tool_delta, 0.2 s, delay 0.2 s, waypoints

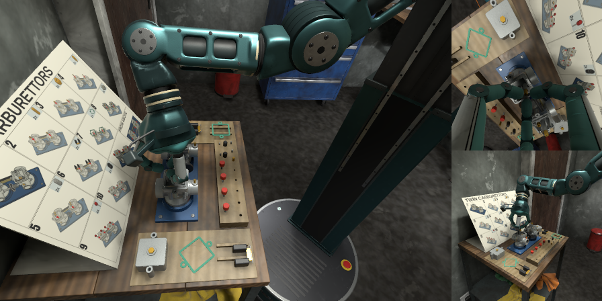R -91 406 324, -9 100 -2, -57 -4 82, 13, tips 0 -15 136, 13 8 136, -13 7 136. Base. Camera 520, 5 72 69, 100 -8 0

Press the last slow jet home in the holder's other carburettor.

R465500487474532453501t500500500i500501500m500500500 B500500500
